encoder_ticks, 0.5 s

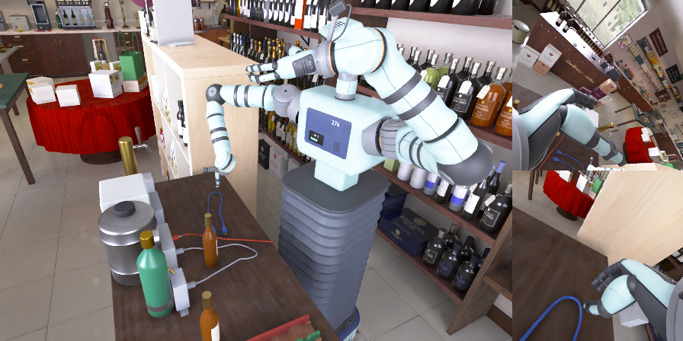R joints 66 76 -115 121 -152 100 -11, 247 -436 51, 13 -13 -98, -57 -82 3, 26, tips 12 20 104, 18 59 105, 4 59 105. L joints 89 71 -34 98 138 -66 122, 427 93 698, -17 -99 -4, -90 14 42, 81, tips 13 10 103, 18 -89 104, 3 -89 105. Torso joints 372. Base. Camera 880 605 822, -55 -67 -50, -78 63 2
2793,2913,738,3419,320,3181,1922,26,12,20,104,18,59,105,4,59,105,3057,2854,1663,3169,3613,1300,3438,81,13,10,103,18,-89,104,3,-89,105,372,0,0,2048

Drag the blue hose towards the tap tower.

2785,2895,733,3418,312,3188,1932,26,12,20,104,18,59,105,3,59,105,3057,2854,1663,3169,3613,1300,3438,81,13,10,103,18,-89,104,3,-89,105,372,0,0,2048
